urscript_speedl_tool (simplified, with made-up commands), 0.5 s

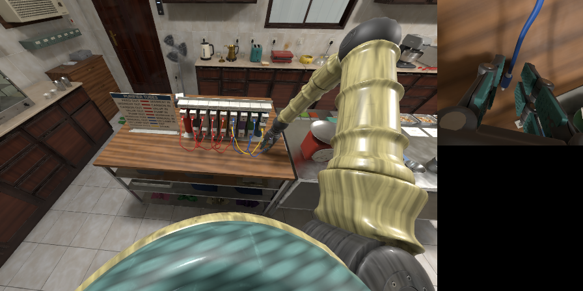R 327 770 674, -14 99 4, -71 -13 69, 26. Base. Head -17 48. Camera 827, 0 74 67, 100 0 0

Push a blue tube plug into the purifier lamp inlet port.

speedl(in_tool([0.002, 0.002, 0.063, 0.00, 0.00, 0.00]), a=5)
rq_move(195)
set_base([0.000, 0.000, 0.000])
set_head([0.00, 0.00])
